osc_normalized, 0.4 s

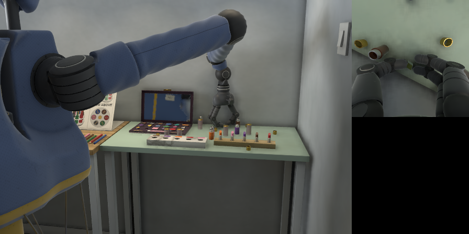R 947 -305 8, 4 -2 -100, -74 67 -4, 15, tips 0 -19 159, 15 18 160, -15 18 160. Base. Camera -599 -966 459, 83 51 -24, 52 -86 -1

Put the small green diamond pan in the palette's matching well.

[0.000, 0.000, 0.000, 0.000, 0.000, 0.000, 0.93, 0.000, 0.030, 0.000, 0.000, -0.032, 0.000, 0.000, -0.032, 0.000, 0.000, 0.000, 0.000]
